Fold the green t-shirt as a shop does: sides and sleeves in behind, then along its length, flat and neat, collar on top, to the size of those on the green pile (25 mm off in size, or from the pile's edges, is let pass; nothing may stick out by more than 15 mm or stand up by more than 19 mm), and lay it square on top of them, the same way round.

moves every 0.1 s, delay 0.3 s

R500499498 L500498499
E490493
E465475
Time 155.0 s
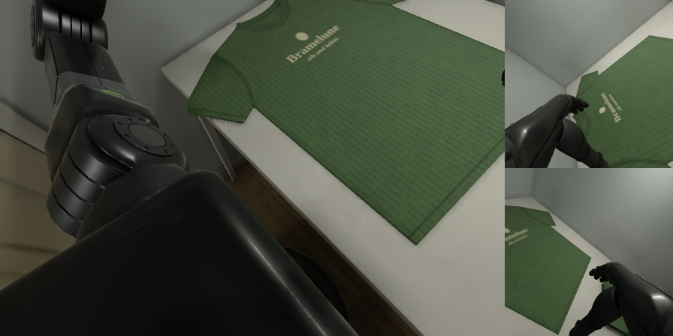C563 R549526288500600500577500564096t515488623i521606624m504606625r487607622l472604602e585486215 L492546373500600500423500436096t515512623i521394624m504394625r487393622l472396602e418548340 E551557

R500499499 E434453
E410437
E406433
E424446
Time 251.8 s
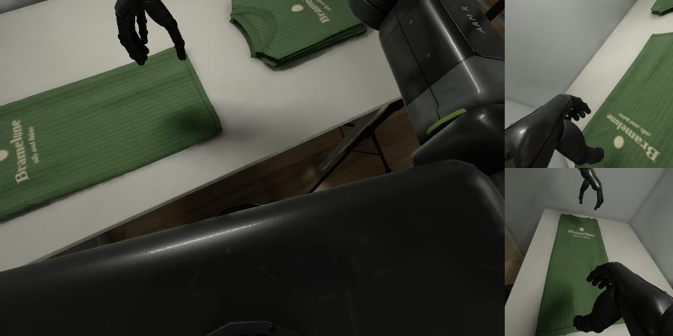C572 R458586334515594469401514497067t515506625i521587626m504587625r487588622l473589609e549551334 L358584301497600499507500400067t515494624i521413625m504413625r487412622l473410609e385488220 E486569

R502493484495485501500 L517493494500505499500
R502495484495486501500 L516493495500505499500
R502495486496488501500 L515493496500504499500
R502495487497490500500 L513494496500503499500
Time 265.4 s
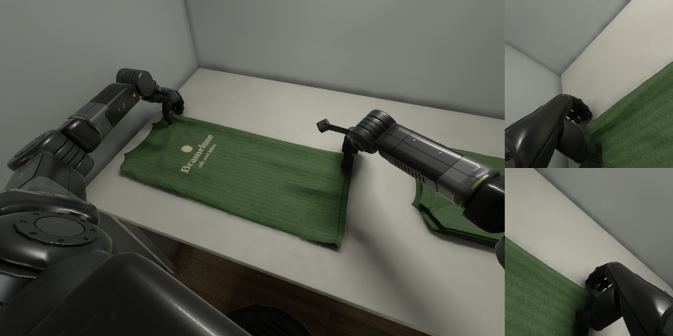C552 R566632366500600500534501594050t515515624i521579625m504579625r487580622l473582609e589566272 L426632418490599503467500406050t515486624i521421625m504420625r487420622l473418609e406578319 E531549

Lt499501500
R501503499
Rt500502500i500499500m500499500r500494500l500495500 Lt500499500r500504500l500504500
Rt501511499i500494500m500497500l500494500 Lt500492500i500504500m500502500r500506500l500505500
R501504498t500504500i500498500m500499500r500496500l500497500 Lt501483498i500508499m500504499
Rt501513498i500493499m500496499r500497500l500497500 Lt502474495i500513498m500507499l500503500
Rt500498501i500502500m500499500r500503500l500503500 L500503499i500511498m500507499r500503500l500503500
R502503500t500497501i500502500 Lt500511502i500494501m500499501r500497500l500497500
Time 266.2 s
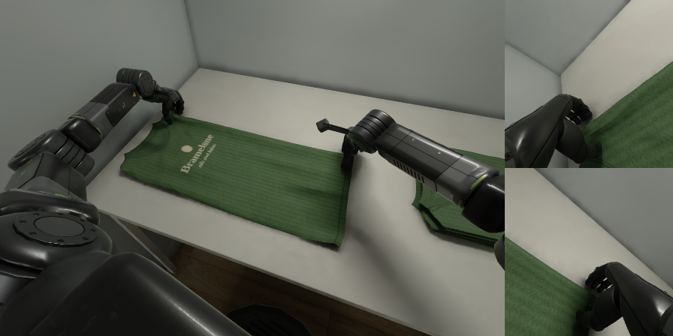C552 R566632366500600499534501594044t515518624i521576625m504578625r487575622l473577609e589566272 L426632418490599503467500406047t515484624i521423625m504421625r487424622l473422609e406578319 E531549

Rt500494501 Lt499523504i500489502
Rt500494501m500501500 Lt498527504i500487502
Lt499522502
Lt500516500i501500500
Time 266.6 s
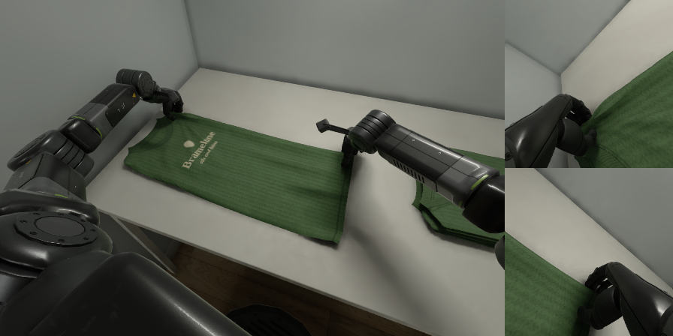C552 R566632366500600499534501594042t515519624i521576625m504576625r487577622l472579609e589566272 L426632418491599504467500406026t516469622i521430624m504426625r487425622l473423609e406578318 E531549

Rt499501500i500499500r500495500l500496500 L500504498t501499500i500501500r500503500l500504500
Rt500509499i500496500m500498500r500494500l500494500 Lt502485499i500504500m500502500r500505500l500505500
Rt500502500i500499500m500499500r500496500l500497500 Lt503474497i499509499m500504499
Rt500510498i500495499m500497499r500497500l500497500 Lt504468494i500513498m500507499
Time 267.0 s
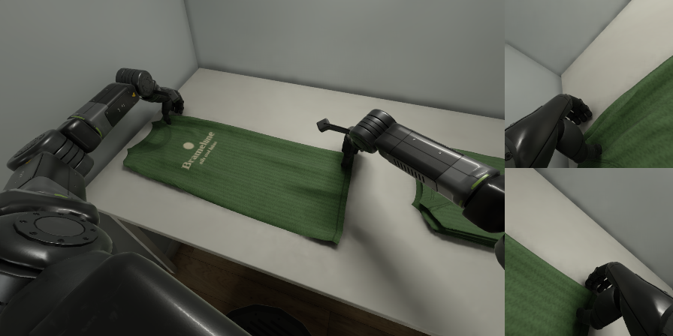C552 R566632366500600500534500594044t516518625i521577625m504577625r487578622l472579609e589566272 L426632418490599503467500406054t513491625i521421625m504423625r487423622l473421609e406578318 E531549

Rt500498500i500501500m500499500r500502500l500502500 Lt503474494i500512498m500507499r500502500l500502500
Ri500500501 Lt500513502i500496501m500498501r500497500l500498500
R501503499t500495501i500502501 L501503498t499525505i500492502l500497500
Rt500495501 Lt499530505i500490502
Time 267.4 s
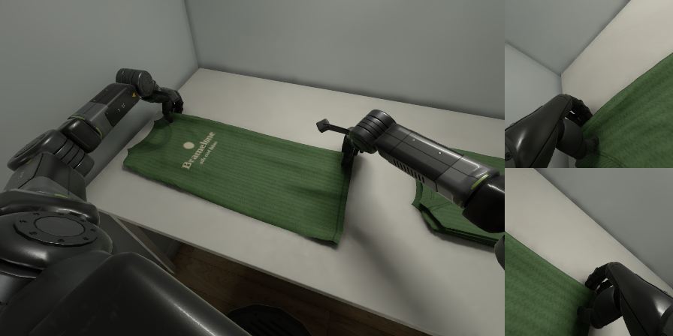C552 R566632366500600499534501594037t515523624i521573625m504575625r487572622l472574609e589566272 L426632418490599503467500406020t516465621i521431624m504428624r487428622l472425609e406578319 E531549

Lt500523502i501492501
Rt499495501 Lt501517501i500499500
Rt500499500i500498499r500496500l500497500 Lt501497500i500503500m500501500r500506500l500505500
Rt500506500i500495499m500498500r500494500l500495500 L500504498t502483498i500508499m500503499l500506500
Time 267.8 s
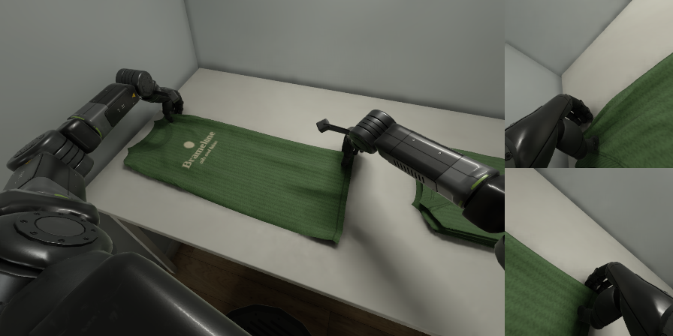C552 R566632366500600500534500594039t515521624i521575626m504575625r487575622l472576609e589566272 L426632419490599504467501406041t514480624i521424626m504426625r487425622l472423609e406578319 E531549

Rt500500501i500498500r500499500l500499500 Lt502493500i500504500m500502500r500501500l500502500
Rt500504500i500498500m500499500r500498499l500497500 Lt502497500r500499500
Rt501513497i500494499m500496499r500497500l500497500 Lt502493499i500506499m500504500r500504500l500504500
Rt501516496i500491498m500496499l500496500 Lt501500500i500499500m501500500r500499500l500499500
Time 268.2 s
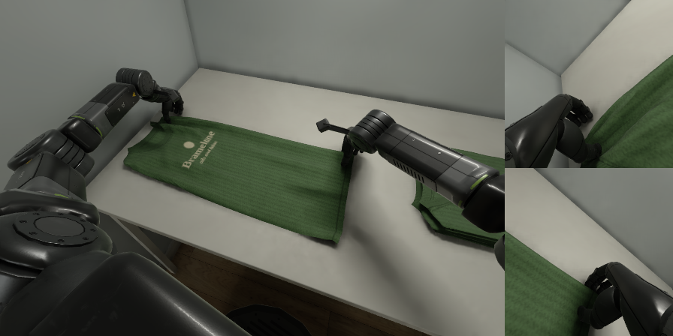C552 R566632366500600500534500594036t515522624i521572625m504574625r487570622l472573609e589566272 L426632418490599503467500406038t514480624i521427625m504427625r487430622l472428609e406578319 E531549

Rt502521494i500489498m500494499l500497500 Li500501500m501500500r500502500l500502500
Rt501514496m500495499r500497500l500497500 Lt502495500i500503500m500501500r500504500l500504500
Rt501506499i500496500m500496500r500497500l500497500 Lt502487498i500508499m500504499
R502501499t500497502i500499500r500496500l500496500 Lt503479495i500512497m500507498
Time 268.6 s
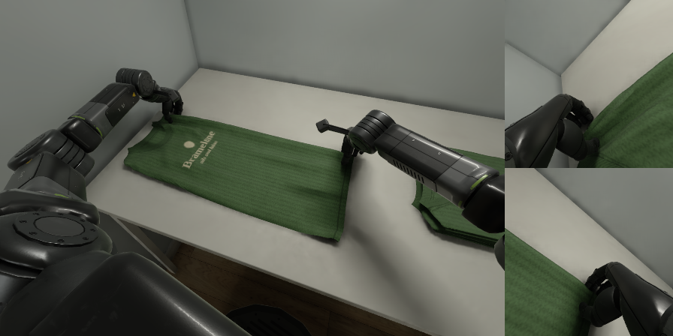C552 R566632366500600500534501594020t516533622i521566624m504570624r487568622l472570609e589566272 L426632418490599503467500406033t514478624i521430625m504429625r487430622l472428609e406578319 E531549

Rt499494503i500500501m500499501r500496500l500496500 Lt501501501i500497500m500500501r500496500l500496500
Rt499493503i500501501 Lt500509502m500498501
Rt499493503r500497500l501497500 L501502498t500515504i500490502
Lt500514503i500494501
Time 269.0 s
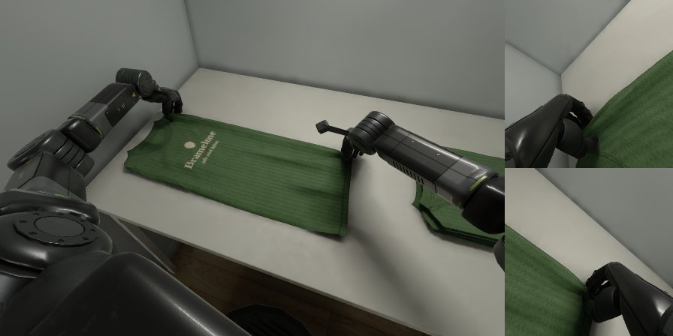C552 R566632366500600500534500594008t517541620i521562624m504566624r487564622l472566609e589566272 L426632418490599503467500406013t515465621i521439624m504433624r487435622l472433609e406578318 E531549

Rt499493502r500498500l500498500 Lt501513503i500497501
Lt501512502i500501500
Rt499493502
Ri500501500
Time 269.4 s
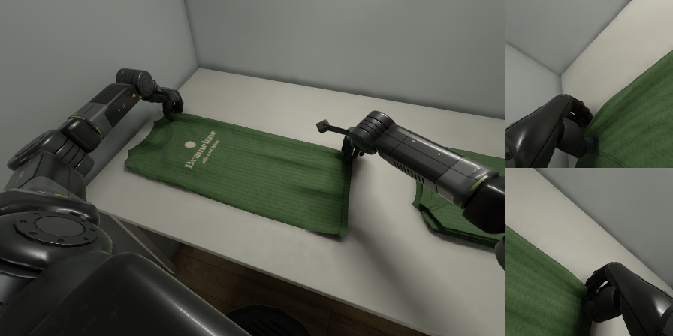C552 R566632366500600500534500594012t516538622i521563625m504566625r487561622l473563609e589566272 L426632419490599504467500406029t514474624i521429625m504430625r487430622l472428609e406578318 E531549

Lt502506500
Rt499494502
hold
Lt502504500
hold
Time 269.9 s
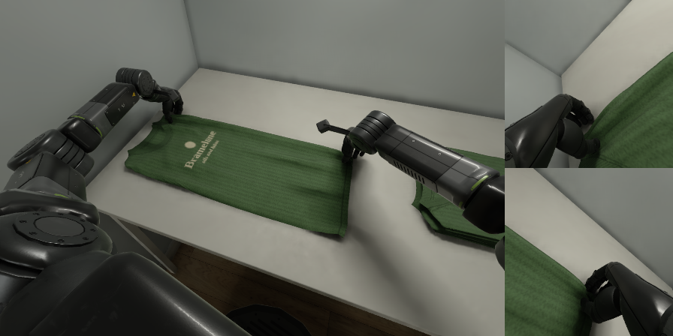C552 R566632366500600500534500594014t516536622i521564625m504566625r487560622l472562609e589566272 L426632419490599504467500406034t514479625i521430625m504430625r487430622l472428609e406578319 E531549

Lt503503501
Lt503502501
hold
Lt503502501
Lt503501501
hold
hold
Lt503501500
hold
Lt503500500
hold
hold
hold
Lt503499500
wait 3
Lt503499500
hold
Lt503498500
